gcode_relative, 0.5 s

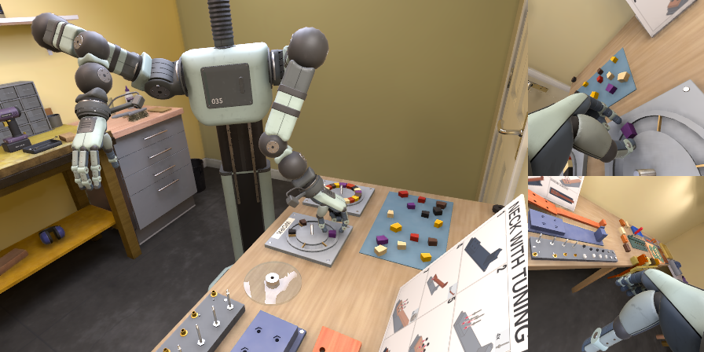R 519 -234 272, 0 0 -100, 100 0 0, 81, tips 13 -10 103, 18 89 104, 3 90 105, -11 90 102. L 443 257 29, 0 0 -100, -16 -99 0, 17, tips 13 -19 104, 13 -60 105, 6 -37 61, -8 -34 55. Base. Camera 1124 117 526, -90 -3 -43, 1 100 -9

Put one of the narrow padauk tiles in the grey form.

T1 G91 G1 X-0.1 Y0.2 Z0.1
T2 G91 G1 X13.1 Y78.9 Z20.9 A0.0 B0.0 C-6.8 S17.5
T2 M100 (middle) -1.0 0.3 0.7
T2 M100 (ring) 0.0 0.1 1.0
